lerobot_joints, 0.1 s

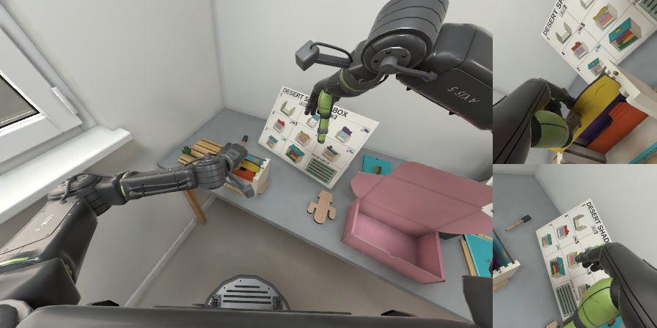R joints 102 46 -71 117 -105 98 -113, 457 -162 355, 0 0 -100, 100 0 0, 96, tips 15 -12 123, 21 106 124, 4 106 125, -13 107 122, -28 104 102. L joints 62 34 -79 120 13 -74 50, 505 46 144, 44 11 -89, -79 53 -32, 0, tips 22 -59 116, 22 -73 126, 6 -44 74, -10 -40 67, -21 -39 60. Torso joints 429. Base. Head 2 48. Camera 102 1 596, 66 2 -75, 3 -100 0
{"right_j1.pos": 102.5, "right_j2.pos": 46.4, "right_j3.pos": -71.2, "right_j4.pos": 117.0, "right_j5.pos": -104.7, "right_j6.pos": 97.9, "right_j7.pos": -113.2, "right_grip.pos": 100, "right_thumb_x.pos": 14.9, "right_thumb_y.pos": -12.0, "right_thumb_z.pos": 123.1, "right_index_x.pos": 21.1, "right_index_y.pos": 105.6, "right_index_z.pos": 124.2, "right_middle_x.pos": 3.9, "right_middle_y.pos": 106.3, "right_middle_z.pos": 125.3, "right_ring_x.pos": -12.5, "right_ring_y.pos": 106.7, "right_ring_z.pos": 121.6, "right_little_x.pos": -28.1, "right_little_y.pos": 104.3, "right_little_z.pos": 102.2, "left_j1.pos": 62.1, "left_j2.pos": 33.9, "left_j3.pos": -79.0, "left_j4.pos": 119.9, "left_j5.pos": 12.5, "left_j6.pos": -73.9, "left_j7.pos": 50.1, "left_grip.pos": 0, "left_thumb_x.pos": 22.5, "left_thumb_y.pos": -58.8, "left_thumb_z.pos": 116.0, "left_index_x.pos": 21.5, "left_index_y.pos": -73.5, "left_index_z.pos": 126.5, "left_middle_x.pos": 5.9, "left_middle_y.pos": -43.6, "left_middle_z.pos": 74.3, "left_ring_x.pos": -10.2, "left_ring_y.pos": -39.5, "left_ring_z.pos": 66.8, "left_little_x.pos": -21.1, "left_little_y.pos": -38.6, "left_little_z.pos": 60.4, "t1.pos": 429.2, "forward.pos": 0.0, "left.pos": 0.0, "turn_left.pos": 0.0, "pan.pos": 1.5, "tilt.pos": 48.2}

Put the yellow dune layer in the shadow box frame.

{"right_j1.pos": 102.4, "right_j2.pos": 46.4, "right_j3.pos": -71.2, "right_j4.pos": 117.0, "right_j5.pos": -104.8, "right_j6.pos": 97.9, "right_j7.pos": -113.2, "right_grip.pos": 100, "right_thumb_x.pos": 14.9, "right_thumb_y.pos": -12.0, "right_thumb_z.pos": 123.1, "right_index_x.pos": 21.1, "right_index_y.pos": 105.6, "right_index_z.pos": 124.2, "right_middle_x.pos": 3.9, "right_middle_y.pos": 106.3, "right_middle_z.pos": 125.3, "right_ring_x.pos": -12.6, "right_ring_y.pos": 106.7, "right_ring_z.pos": 121.6, "right_little_x.pos": -28.2, "right_little_y.pos": 104.3, "right_little_z.pos": 102.2, "left_j1.pos": 61.3, "left_j2.pos": 34.8, "left_j3.pos": -79.2, "left_j4.pos": 119.3, "left_j5.pos": 12.1, "left_j6.pos": -71.6, "left_j7.pos": 51.3, "left_grip.pos": 0, "left_thumb_x.pos": 22.6, "left_thumb_y.pos": -62.2, "left_thumb_z.pos": 114.1, "left_index_x.pos": 21.4, "left_index_y.pos": -69.2, "left_index_z.pos": 125.9, "left_middle_x.pos": 5.8, "left_middle_y.pos": -43.3, "left_middle_z.pos": 74.9, "left_ring_x.pos": -10.2, "left_ring_y.pos": -39.6, "left_ring_z.pos": 66.4, "left_little_x.pos": -21.0, "left_little_y.pos": -39.1, "left_little_z.pos": 60.7, "t1.pos": 429.5, "forward.pos": 0.1, "left.pos": 0.1, "turn_left.pos": 0.0, "pan.pos": 1.5, "tilt.pos": 48.2}
